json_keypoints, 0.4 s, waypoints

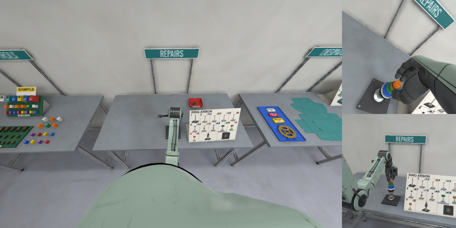R 614 -211 211, 0 0 -100, 91 -42 0, 35, tips 19 30 148, 32 82 149, 9 85 149, -13 50 74. Base. Head -18 51. Camera 102 -24 954, 60 -20 -78, -31 -95 0
{"arm": {"points": [614.5, -211.1, 331.2, 589.5, -199.7, 211.2, 639.2, -222.7, 211.2], "thumb": [19.5, 29.7, 148.1], "index": [31.5, 82.3, 149.1], "middle": [8.6, 84.8, 149.3], "ring": [-13.4, 50.3, 73.8]}, "base": [0.0, 0.0, 0.000], "head": [-0.317, 0.890]}

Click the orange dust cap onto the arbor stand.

{"arm": {"points": [612.3, -210.6, 355.8, 583.3, -197.4, 235.8, 640.8, -224.0, 235.7], "thumb": [19.3, 24.7, 148.3], "index": [30.7, 87.4, 149.7], "middle": [8.6, 87.3, 149.6], "ring": [-13.3, 48.7, 79.4]}, "base": [0.3, 0.0, 0.000]}
